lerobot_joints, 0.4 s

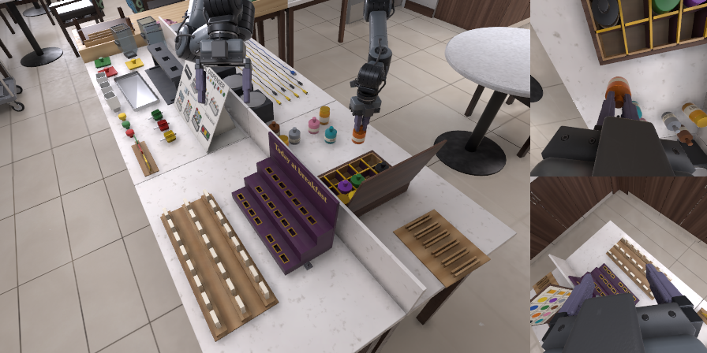R joints 30 20 -37 117 57 -101 -16, 570 -180 508, 65 0 -76, 0 -100 0, 94. L joints -33 5 -3 115 -20 -82 37, 224 217 149, 0 -1 -100, 20 -98 1, 16. Torso joints 776. Base. Camera 1192 -8 922, -67 -10 -73, -8 99 -6
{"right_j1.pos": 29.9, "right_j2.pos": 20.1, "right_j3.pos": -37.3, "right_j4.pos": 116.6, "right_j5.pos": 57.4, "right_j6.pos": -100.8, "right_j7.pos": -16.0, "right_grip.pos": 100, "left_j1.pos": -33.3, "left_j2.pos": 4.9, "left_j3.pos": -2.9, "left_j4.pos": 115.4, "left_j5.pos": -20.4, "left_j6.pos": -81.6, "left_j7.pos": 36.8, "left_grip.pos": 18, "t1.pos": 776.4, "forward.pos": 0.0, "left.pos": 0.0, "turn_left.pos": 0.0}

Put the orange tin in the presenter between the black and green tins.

{"right_j1.pos": 29.9, "right_j2.pos": 20.0, "right_j3.pos": -37.3, "right_j4.pos": 116.5, "right_j5.pos": 57.4, "right_j6.pos": -100.8, "right_j7.pos": -16.0, "right_grip.pos": 100, "left_j1.pos": -18.3, "left_j2.pos": 0.2, "left_j3.pos": 1.5, "left_j4.pos": 105.3, "left_j5.pos": -15.4, "left_j6.pos": -87.2, "left_j7.pos": 38.9, "left_grip.pos": 1, "t1.pos": 776.5, "forward.pos": 0.0, "left.pos": 0.0, "turn_left.pos": 0.0}
